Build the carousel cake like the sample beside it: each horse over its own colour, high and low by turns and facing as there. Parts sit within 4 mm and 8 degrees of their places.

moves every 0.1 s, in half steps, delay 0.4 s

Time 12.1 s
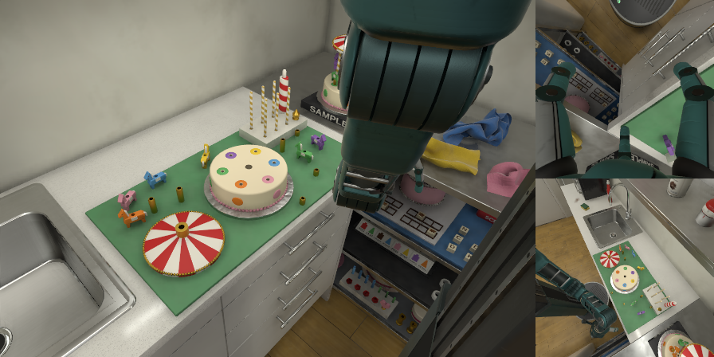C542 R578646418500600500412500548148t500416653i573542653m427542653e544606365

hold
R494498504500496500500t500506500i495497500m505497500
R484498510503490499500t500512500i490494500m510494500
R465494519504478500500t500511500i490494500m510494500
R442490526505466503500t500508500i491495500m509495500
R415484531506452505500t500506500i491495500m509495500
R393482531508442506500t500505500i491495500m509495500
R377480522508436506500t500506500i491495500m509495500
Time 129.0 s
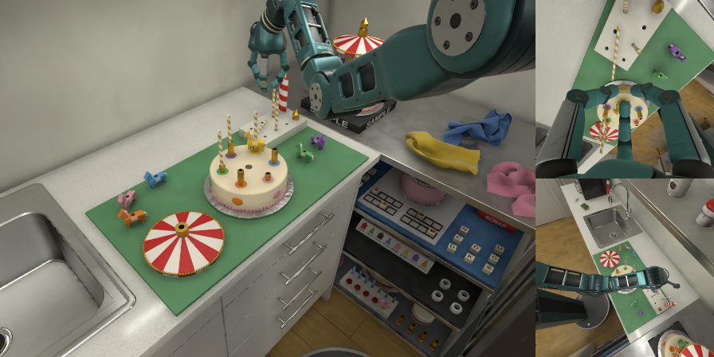C542 R504610470500600499575500434021t500481652i516509652m484510652e535581401

hold
R500502500500500500500
hold
hold
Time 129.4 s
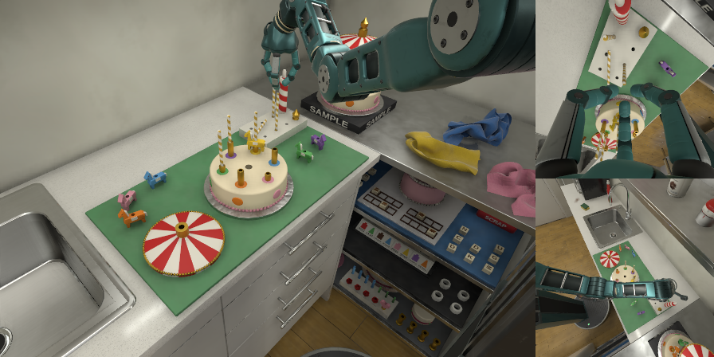C542 R511614480500600500572500431021t500481652i516509652m484510652e539575406

R499512502
R499528502
R499546502
R500552500t500502500i498499500m502499500
R500542500t500504500i496497500m504498500
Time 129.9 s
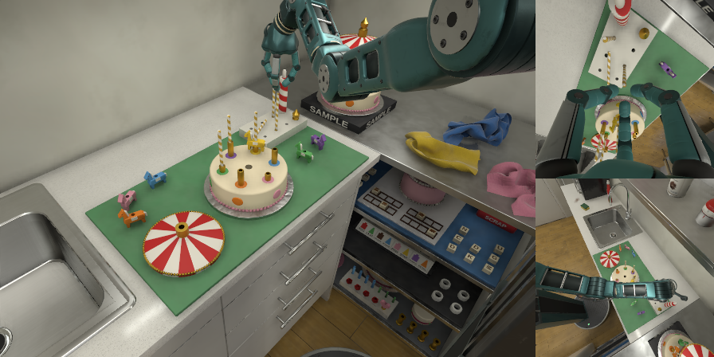C542 R511614480500600500572500431021t500481652i516509652m484510652e539575406

R500526500t500504500m504497500
R500512500t500504500i495497500m504497500
Rt500504500i495497500m505497500
R500500500t500504500i495497500m505497500
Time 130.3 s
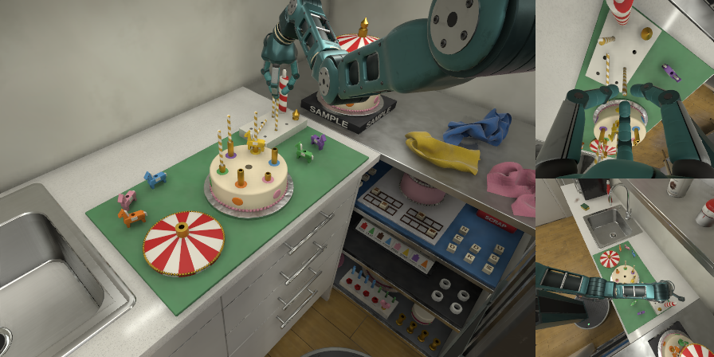C542 R511622481500600500572500431021t500481652i516509653m484509652e540576405

Rt500504500i495497500m505497500
Rt500501500i499499499m501499499
Rt500503498i495497496m505497496
R500498500t500508496i489494493m511494493
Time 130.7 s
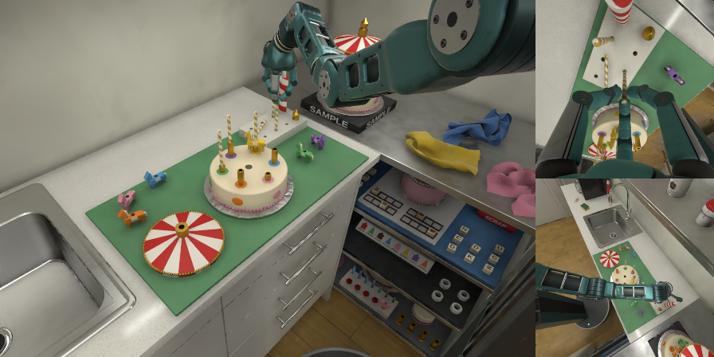C542 R511626481500600500572500431011t500486652i511507653m488507653e540577405

R500490500t500515491i480488486m520488486
R500478500t500523485i471483476m529483476
R500458500t500525483i469482473m530482473
R500442500
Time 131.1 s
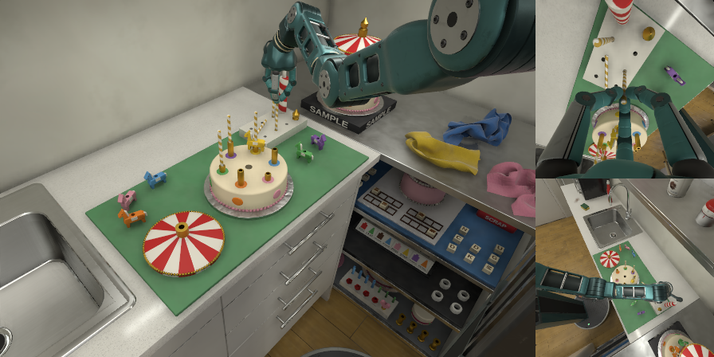C542 R511626481500600500572500431005t500488653i509505653m491505653e540577405

R500440500i470483474m530483474
R500452500
R500474500
hold
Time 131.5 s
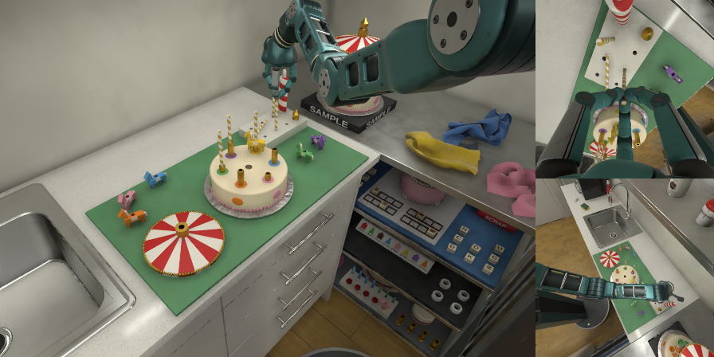C542 R511622481500600500572500431001t500490651i507504652m493504651e540576405

R500498500
hold
B499500500
B491500500
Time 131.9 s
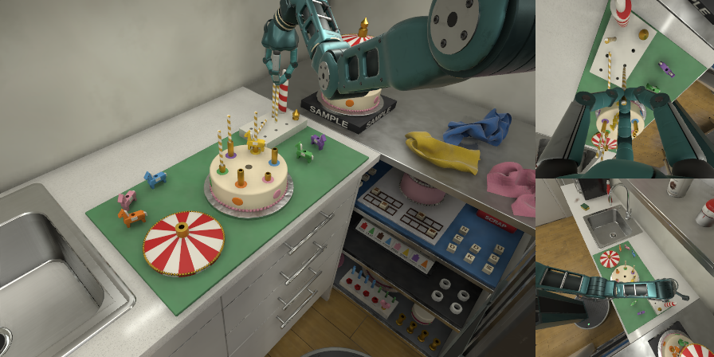C542 R511612481500600500572500431001t500490651i507504652m493504651e539573407

B476500500
B460500500
B450500500
B449500500
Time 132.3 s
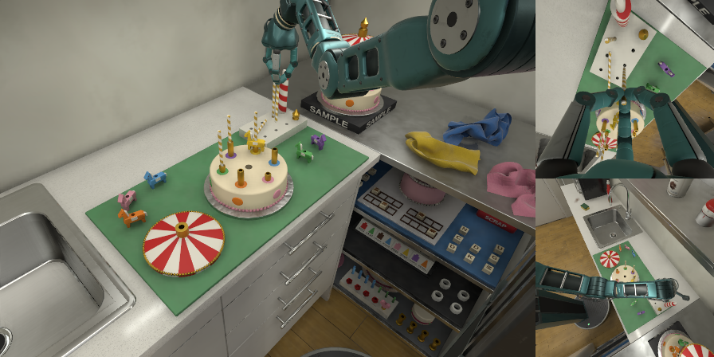C542 R511612481500600500572500431001t500490651i507504652m493504651e539573407

B457500500
B472500500
hold
R484512513
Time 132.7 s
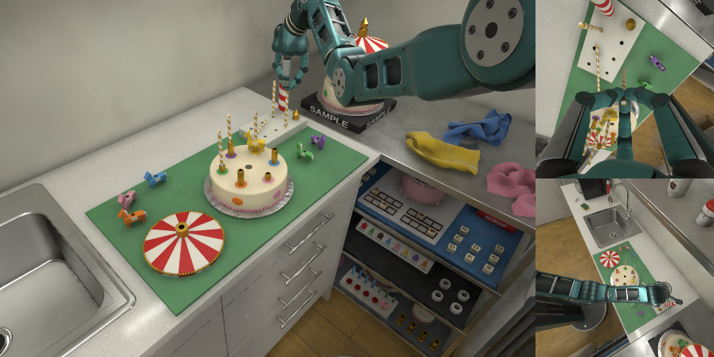C542 R517613474500600499572499431001t500490651i507504652m493504651e549573398

hold
hold
hold
hold
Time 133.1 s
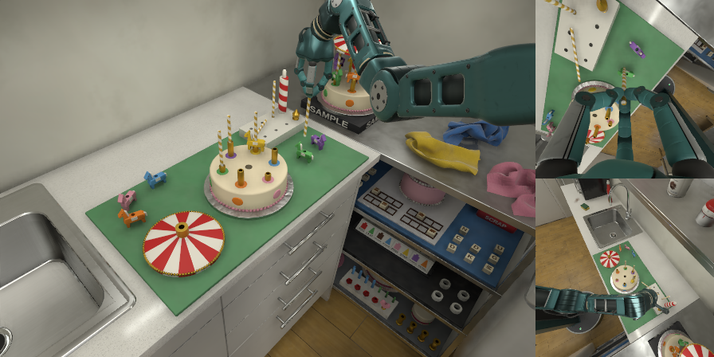C542 R531611461499600501572501431001t500490651i507504652m493504651e558573388

hold
hold
Ri471482474m529482475
hold
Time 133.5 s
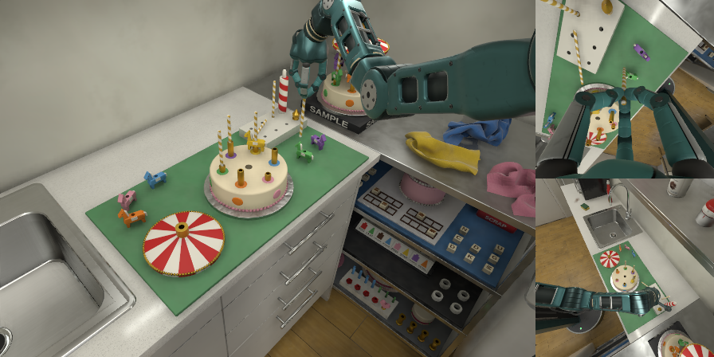C542 R529612463500600500572500431001t500490651i507504652m493504651e557573389

hold
R499492489
R492486481500498500500
R479478465500494500500t500525483i471482474m529482475
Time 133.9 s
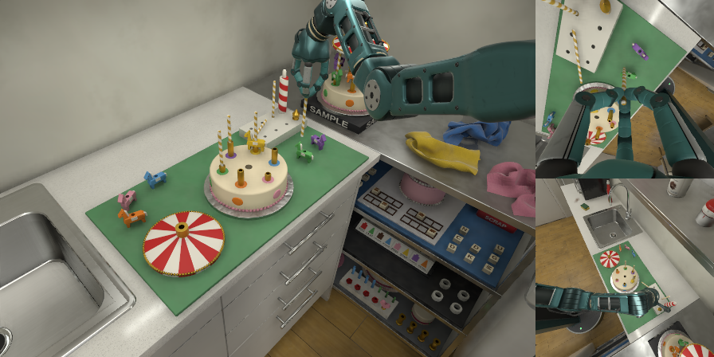C542 R529612463500600500572500431001t500490651i507504652m493504651e558573389

R466466450500488500500i471482474m529482475
R453452427500482500500i471482474m529482475
R445442411498478499500i471482474m529482475
R442438403498478499500i471482474m529482475
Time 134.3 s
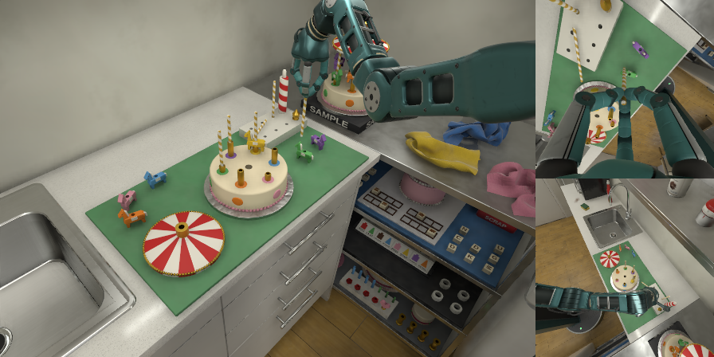C542 R529611461500600500572500431001t500490651i507504652m493504651e557574388

R443442404498478499500i471482474m529482475
R450454418497480500500i471482474m529482475
R460470435497486500500i471481474m529482475
R474488459i471481474m529482475
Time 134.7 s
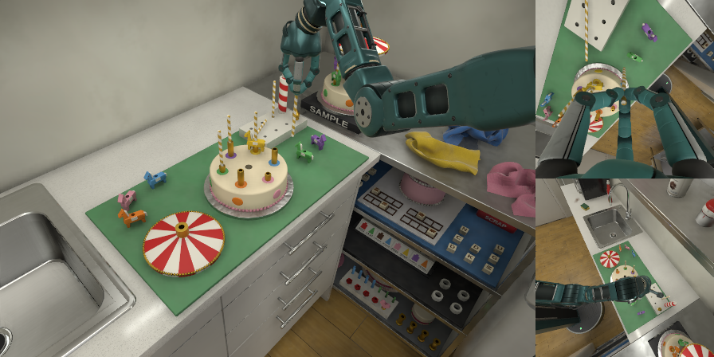C542 R520602447500600501580501440001t500490651i507504652m493504651e553579383

R487504477i471481474m529482475
R496512492i471481474m528482475
R498512499i471481474m528482475
R499508502i471481474m528482475
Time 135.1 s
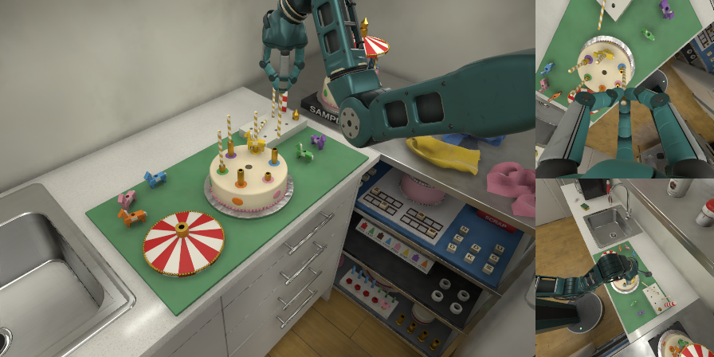C542 R510592430500600501587500451001t500490651i507504652m493504651e546581379

Ri471481474m528482475
R500502500i471481474m528482475
Ri471481474m528482475
Ri471481474m528482475
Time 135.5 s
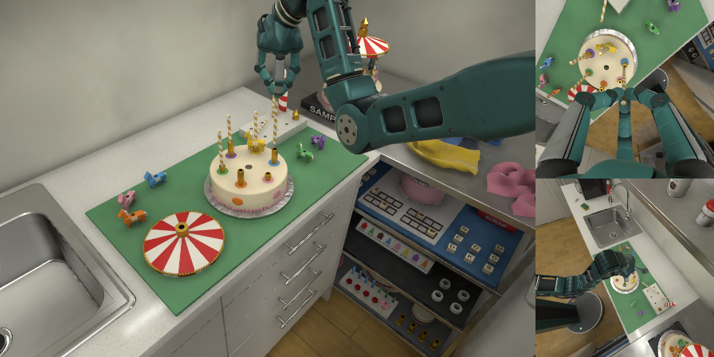C542 R508593427500600500587500451001t500490651i507504652m493504651e545582377

Ri471481474m528481475
Ri471481474m528481475
Ri471481474m528481475
R500502500i471481474m528481475
R503506500i471481474m528481475
R504512498i471481474m528481475
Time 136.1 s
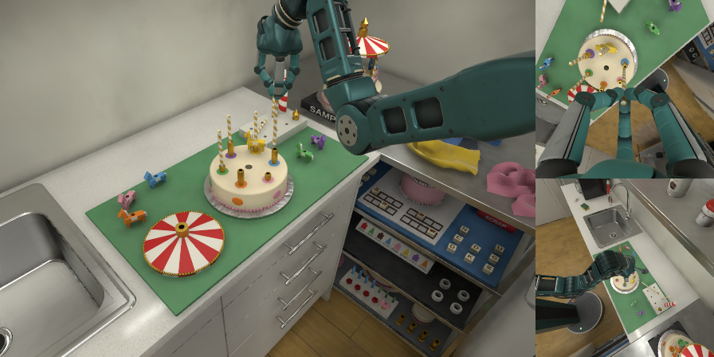C542 R508594428500600500587500451001t500490651i507504652m493504651e545582377

R504516498i471481474m528481475
R501516498i471481474m528481475
R500514500i471481474m528481475
R499514502i471481474m528481475
R500518500i471481474m528481475
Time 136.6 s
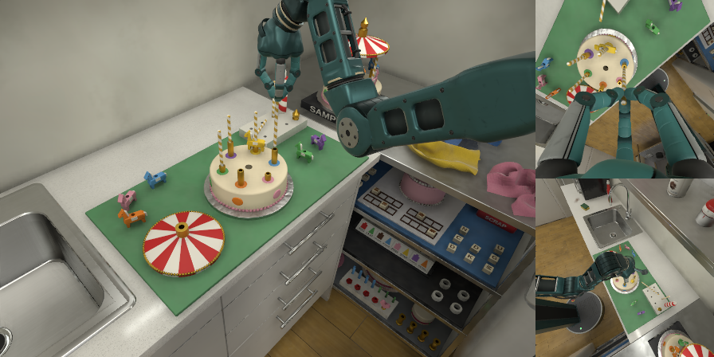C542 R509596427500600500587500451001t500490651i507504652m493504651e546583377

R500524500i471481474m528481475
R500534500i472481474m528481475
R499540502i472481474m528481475
R500538500i472481474m528481475
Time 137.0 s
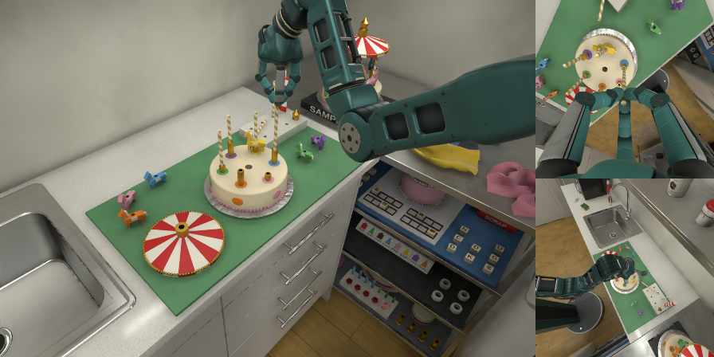C542 R509599427500600500587500451001t500490651i507504652m493504651e547585375

R500528500i472481474m528481475
R500522500i472481474m528481475
R500520500i472481474m528481475
R500526500i472481474m528481475
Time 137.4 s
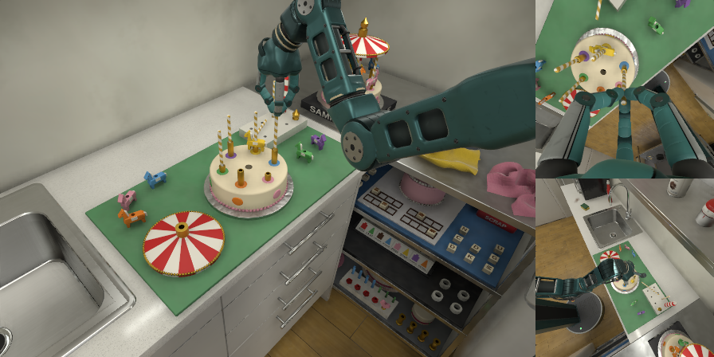C542 R509605428500600500587500451001t500490651i507504651m493504651e548588373

R500530500i472481474m528481475
R500530500501498498500i472481474m528481475
R500522500i472481474m528481475
R500514500i472481474m528481475
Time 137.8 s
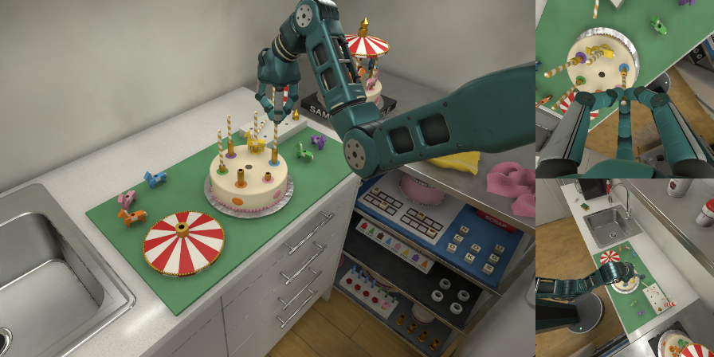C542 R509610428500600500587500451001t500490651i507504651m493504651e549590371

R500510500i472481474m528481475
R500506500i472481474m528481475
R500504500i472481474m528481475
R500504500i472481474m527481475
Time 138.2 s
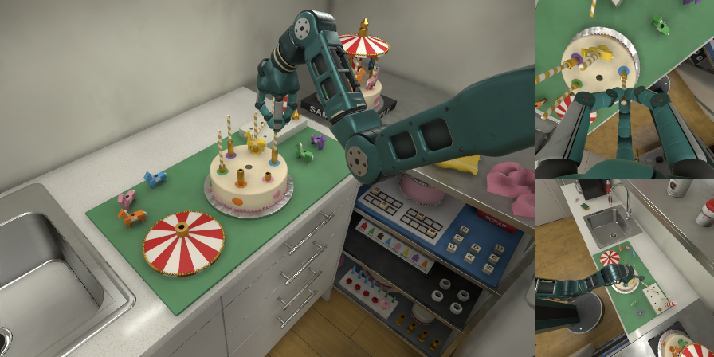C542 R509616428501600500588500452001t500490651i507504651m493504651e550592369

Rt500525482i472481474m527481475
R500502500i472480474m527481475
Rt500525483i472480475m527481476
Ri472480475m527481476
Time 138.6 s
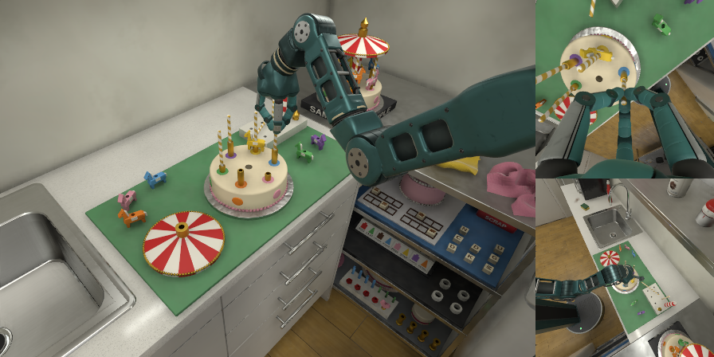C542 R509617428501600500588500452001t500490651i507504651m493504651e550592368

Ri472480474m527481476
Rt500516491i482487486m518487487
Rt500503498i497498498m503498498
Rt500499500i501500500m499500500
Rt500499500m499501500
Ri500500499
hold
R500498500t500497499i503502499m498501499
R500490500t500494500i507504500m494503500
R500482500t500493501i507504501m494504500
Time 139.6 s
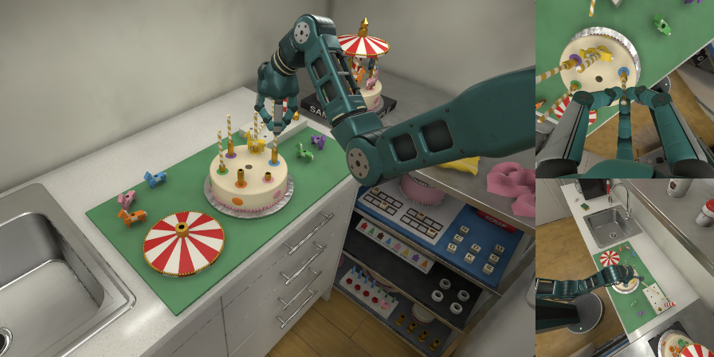C542 R509618428501600500588500452006t500487652i509505652m491505652e550592368

R500474500t500497501i504502501
R500472500t500500501m498501501
R500474500
R500476500
R500474500
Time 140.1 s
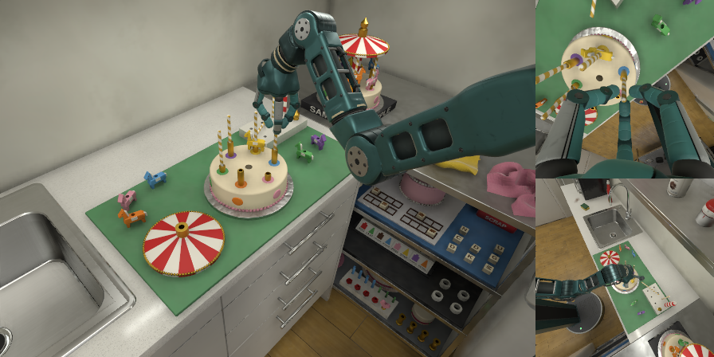C542 R509616428501600500588500452017t500482652i514508652m486508652e550592369

R500476500
R500486500
hold
hold
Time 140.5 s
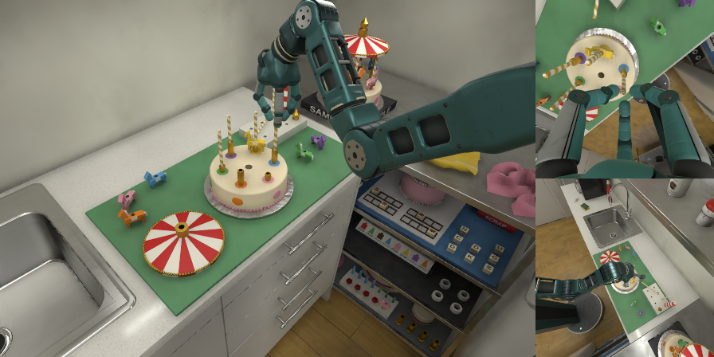C542 R509610428501600500588500452019t500482653i515509652m484509653e549590370

hold
Rt500494502i506503503m495503502
Rt500474506i523513506m478513506
Rt500455504i542524504m458524504
Rt500447498i548528498m452528498
Rt500463495i536521494m464521494
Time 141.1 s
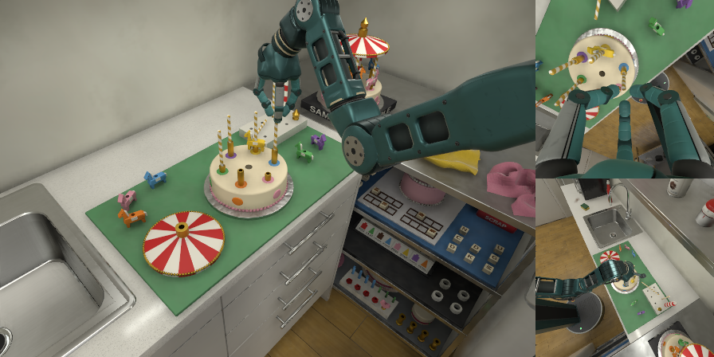C542 R509608428501600500588500452019t500482653i515509652m484509653e548589372

Rt500477494
Rt500490497
hold
Rt500499500
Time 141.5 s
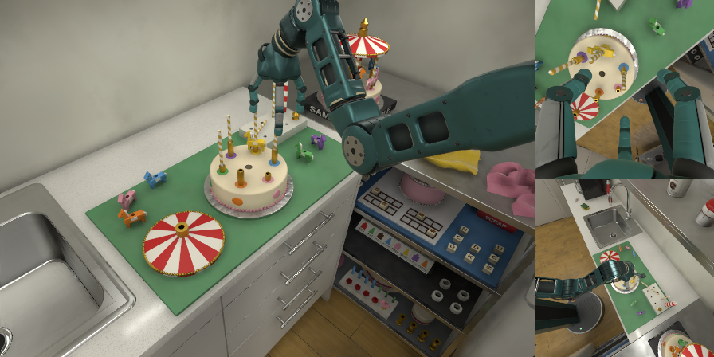C542 R509608428501600500588500452124t500429656i561535657m439535657e548589372

R500498500t500505501i499499500m501499500
R507496501t500514500i494496500m506497499
R516492502502500501500i490494500m510494500
R533484506503500502500t500509499i490494499m509495499
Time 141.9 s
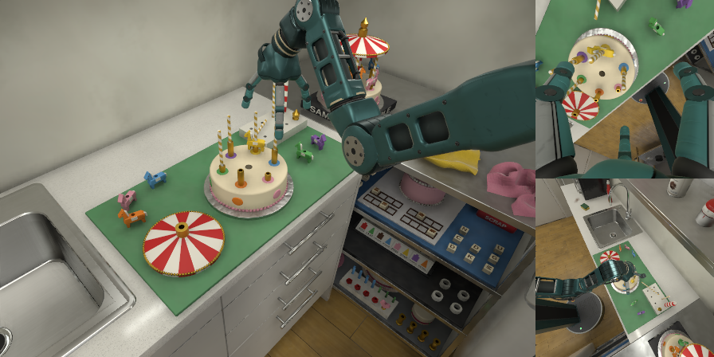C542 R509608428501600500588500452148t500414652i573542652m427542653e548589372

R551474510508500503500t500506500i490494500m510494500
R574462513513500503500t500505500i490494500m510494500
R593456515516498505500t500505500i489494500m510494500
R603450518521498506500t500506500i490494500m510494500
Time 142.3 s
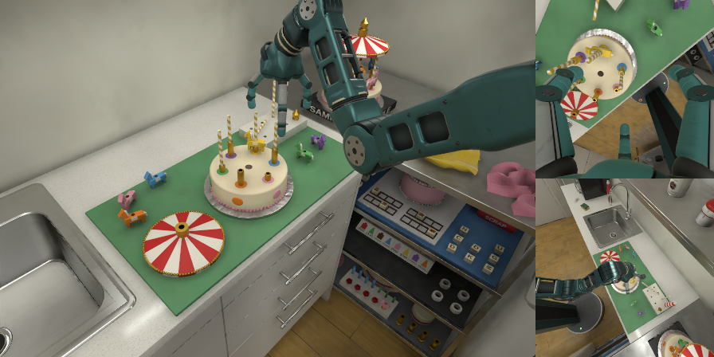C542 R511607428500600501588500452131t500427653i564537653m436537653e549589372

R606450517521498506500t500507500i490494500m510494500
R599452517519498505500t500508500i489494500m510494500
R587458515515498504500t500509500i490494497m510494498
R567468512510500503500t500509500i490494492m510494493
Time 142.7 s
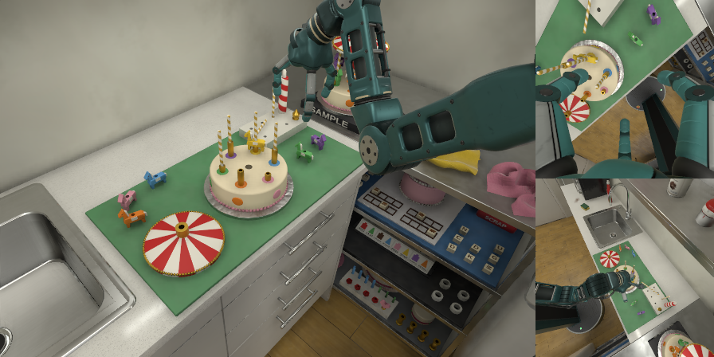C542 R526599431497599511588508453107t500434653i551530652m448530653e556590373

R547478509t500509500i490494488m510494489
R525488504t500510500i489494488m511494487
R509494502t500512493i490494492m510494491
R500498500501500498500t500512488i491495496m509495495
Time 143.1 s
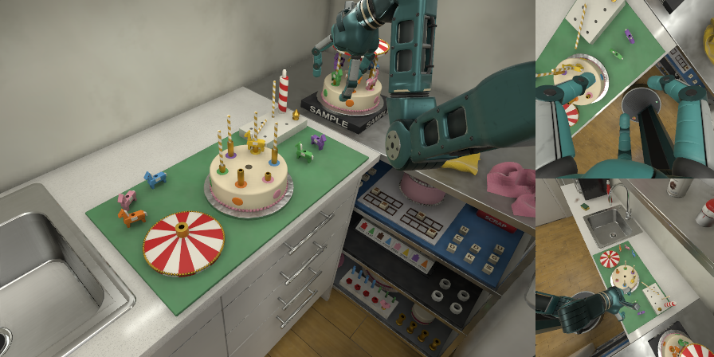C542 R546589435492597523588518456080t500445653i538522651m460523651e568591376

Rt500512485m507496498
Rt500511490
Rt500508496
Rt500506499
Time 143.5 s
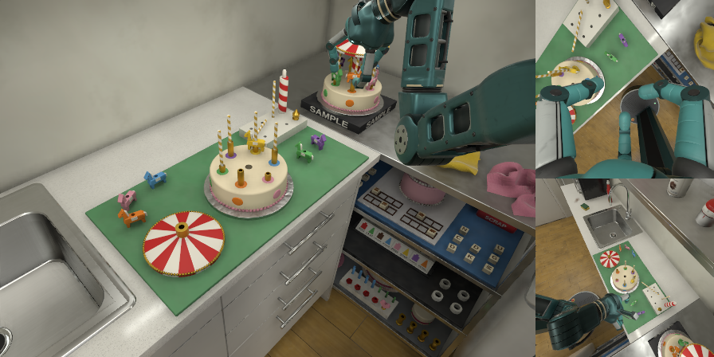C542 R550587436492597524588518456053t500457651i526515638m473516638e572590377

Rt500503501 B503500500
Rt500496501i494497497m505497497 B513500500
R499502502t500502500i499500500m501500500 B529500500
B544500500
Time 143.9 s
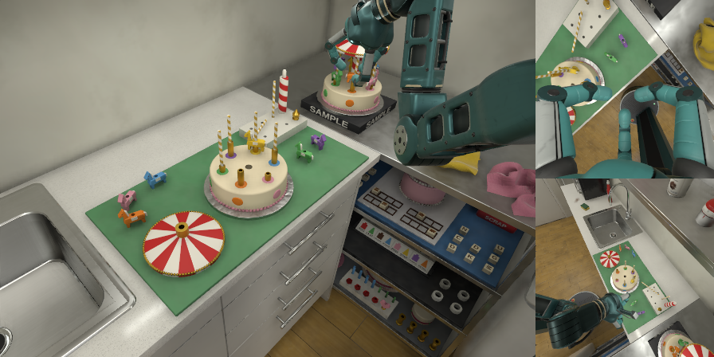C542 R550587436493597525588518456033t500473637i521512637m480512636e572590377

B551500500
B548500500
B538500501
B520500501
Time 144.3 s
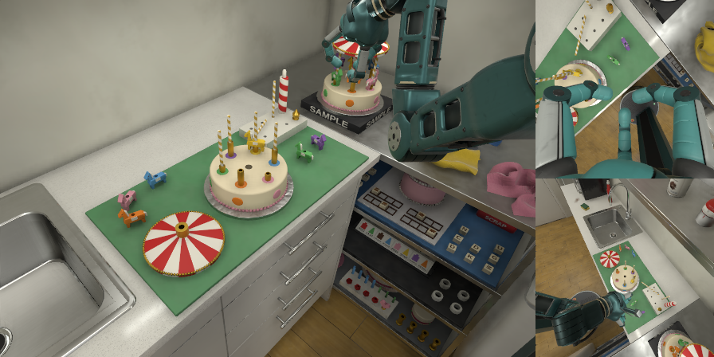C542 R546586439492596526588519456029t500474637i518511636m482511635e568590381

hold
R515490484
hold
hold
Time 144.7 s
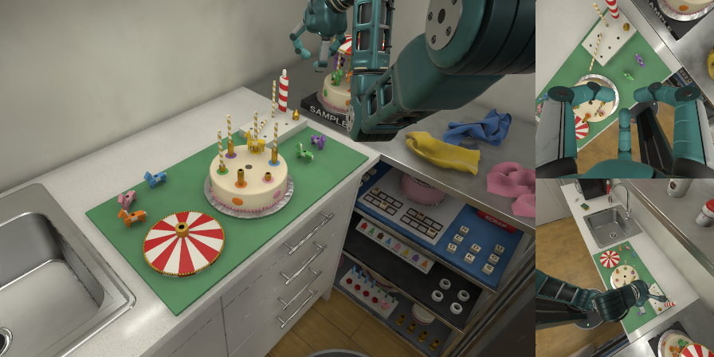C542 R530588455493597524588517456029t500476637i520511636m481511636e555590394

hold
hold
hold
hold
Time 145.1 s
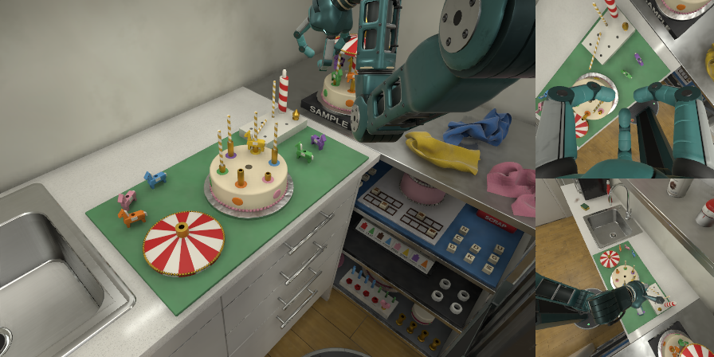C542 R533586452492596525588519456029t500476637i520511636m481511636e554590395

hold
R501504498
R498516503e500514500
R498530503e499528502
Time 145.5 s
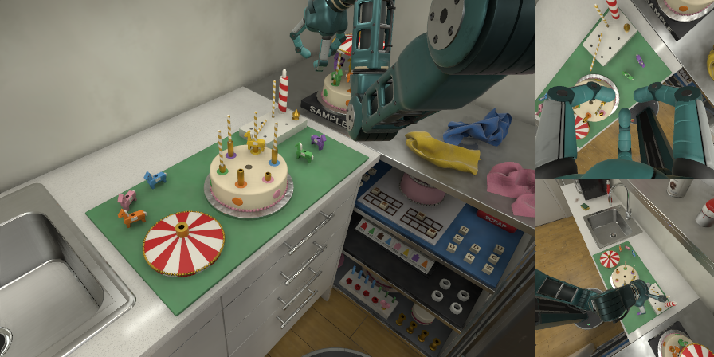C542 R531587454493597525588518456029t500476637i520511636m481511636e554590395

R499540502e499540502
R501548498e500546497
R501554498e501552493
R500552497e501550496
